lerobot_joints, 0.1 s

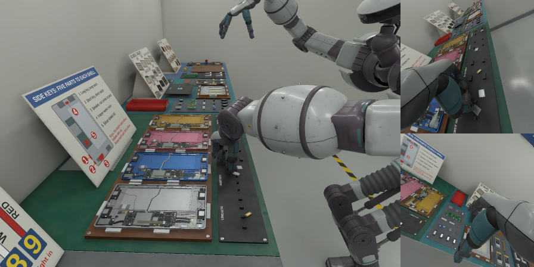R joints 141 74 -65 111 86 -95 35, 648 -418 360, 0 0 -100, 100 0 0, 119, tips 21 -14 152, 30 130 154, 6 130 155. L joints 141 65 -114 112 109 -42 -25, 689 227 -5, -2 -3 -100, -47 88 -2, 4, tips 24 -40 133, 27 -74 136, 9 -54 85. Torso joints 273. Base. Camera 693 970 444, 9 -91 -41, -100 -10 -1
{"right_j1.pos": 140.6, "right_j2.pos": 74.5, "right_j3.pos": -64.7, "right_j4.pos": 111.2, "right_j5.pos": 85.6, "right_j6.pos": -95.1, "right_j7.pos": 35.2, "right_grip.pos": 100, "right_thumb_x.pos": 21.3, "right_thumb_y.pos": -13.6, "right_thumb_z.pos": 151.9, "right_index_x.pos": 29.9, "right_index_y.pos": 129.6, "right_index_z.pos": 153.6, "right_middle_x.pos": 5.7, "right_middle_y.pos": 130.3, "right_middle_z.pos": 154.5, "left_j1.pos": 140.5, "left_j2.pos": 64.5, "left_j3.pos": -114.5, "left_j4.pos": 111.7, "left_j5.pos": 108.6, "left_j6.pos": -41.7, "left_j7.pos": -24.7, "left_grip.pos": 3, "left_thumb_x.pos": 23.9, "left_thumb_y.pos": -39.5, "left_thumb_z.pos": 133.2, "left_index_x.pos": 26.6, "left_index_y.pos": -73.9, "left_index_z.pos": 135.7, "left_middle_x.pos": 8.6, "left_middle_y.pos": -53.5, "left_middle_z.pos": 85.4, "t1.pos": 273.2, "forward.pos": 0.0, "left.pos": 0.0, "turn_left.pos": 0.0}

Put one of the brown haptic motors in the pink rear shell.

{"right_j1.pos": 140.6, "right_j2.pos": 74.5, "right_j3.pos": -64.7, "right_j4.pos": 111.2, "right_j5.pos": 85.6, "right_j6.pos": -95.1, "right_j7.pos": 35.2, "right_grip.pos": 100, "right_thumb_x.pos": 21.2, "right_thumb_y.pos": -13.5, "right_thumb_z.pos": 151.9, "right_index_x.pos": 30.0, "right_index_y.pos": 129.5, "right_index_z.pos": 153.6, "right_middle_x.pos": 5.7, "right_middle_y.pos": 130.2, "right_middle_z.pos": 154.5, "left_j1.pos": 140.8, "left_j2.pos": 64.6, "left_j3.pos": -114.2, "left_j4.pos": 111.8, "left_j5.pos": 108.8, "left_j6.pos": -42.2, "left_j7.pos": -24.5, "left_grip.pos": 0, "left_thumb_x.pos": 24.1, "left_thumb_y.pos": -43.3, "left_thumb_z.pos": 131.9, "left_index_x.pos": 27.0, "left_index_y.pos": -70.2, "left_index_z.pos": 134.2, "left_middle_x.pos": 8.6, "left_middle_y.pos": -53.7, "left_middle_z.pos": 82.8, "t1.pos": 273.2, "forward.pos": 0.0, "left.pos": 0.0, "turn_left.pos": 0.0}
